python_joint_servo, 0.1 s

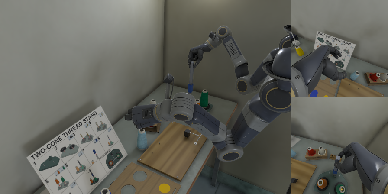R joints 21 37 9 92 32 -99 -2, 545 -281 285, 3 48 -88, 100 -6 0, 2, tips 17 34 124, 18 57 125, 7 45 62, -11 43 56, -22 42 51. L joints -1 25 39 117 22 -95 22, 500 301 321, 43 -56 -71, -80 -60 0, 57, tips 15 -10 124, 24 -83 126, 6 -83 125, -10 -40 66, -22 -39 59. Torso joints 682. Base. Camera 78 919 865, 47 -71 -53, -84 -54 -2
right.servo_j([0.360, 0.642, 0.161, 1.602, 0.566, -1.728, -0.037])
right.gripper.move(0.002)
right.move_thumb(0.017, 0.034, 0.124)
right.move_index(0.018, 0.057, 0.125)
right.move_middle(0.007, 0.045, 0.062)
right.move_ring(-0.011, 0.043, 0.056)
right.move_little(-0.022, 0.042, 0.051)
left.servo_j([-0.016, 0.444, 0.682, 2.036, 0.383, -1.654, 0.383])
left.gripper.move(0.057)
left.move_thumb(0.015, -0.010, 0.124)
left.move_index(0.024, -0.083, 0.126)
left.move_middle(0.006, -0.083, 0.125)
left.move_ring(-0.010, -0.040, 0.066)
left.move_little(-0.022, -0.039, 0.059)
torso.move(0.682)
base.move(0.000, 0.000, 0.000)

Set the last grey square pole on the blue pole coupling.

right.servo_j([0.359, 0.630, 0.160, 1.593, 0.562, -1.717, -0.045])
right.gripper.move(0.000)
right.move_thumb(0.022, 0.065, 0.109)
right.move_index(0.022, 0.027, 0.109)
right.move_little(-0.022, 0.041, 0.051)
left.servo_j([-0.017, 0.448, 0.680, 2.034, 0.379, -1.654, 0.384])
left.gripper.move(0.058)
left.move_thumb(0.015, -0.011, 0.124)
left.move_index(0.024, -0.083, 0.125)
left.move_little(-0.021, -0.039, 0.059)
